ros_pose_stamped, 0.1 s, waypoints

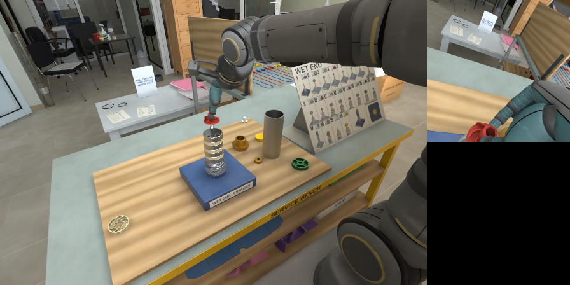R 462 64 1023, 14 26 -96, 88 -47 0, 5, tips 13 26 104, 13 49 105, 6 38 53. Base. Camera 7 295 1273, 74 -37 -56, -49 -87 -7
pose: {position: {x: 0.4618, y: 0.0641, z: 1.0225}, orientation: {x: -0.848, y: -0.508, z: -0.128, w: 0.077}}
gripper: {position: 0.0051}
thumb: {thumb_x: 0.0129, thumb_y: 0.0258, thumb_z: 0.1042}
index: {index_x: 0.0133, index_y: 0.0487, index_z: 0.1051}
middle: {middle_x: 0.0057, middle_y: 0.0384, middle_z: 0.0527}
base: {forward: 0.0000, left: 0.0000, turn_left: 0.000}

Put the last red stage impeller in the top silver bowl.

pose: {position: {x: 0.4620, y: 0.0640, z: 1.0107}, orientation: {x: -0.850, y: -0.505, z: -0.128, w: 0.076}}
gripper: {position: 0.0000}
thumb: {thumb_x: 0.0146, thumb_y: 0.0357, thumb_z: 0.1013}
index: {index_x: 0.0144, index_y: 0.0405, index_z: 0.1019}
middle: {middle_x: 0.0057, middle_y: 0.0384, middle_z: 0.0526}
base: {forward: 0.0000, left: 0.0001, turn_left: 0.000}
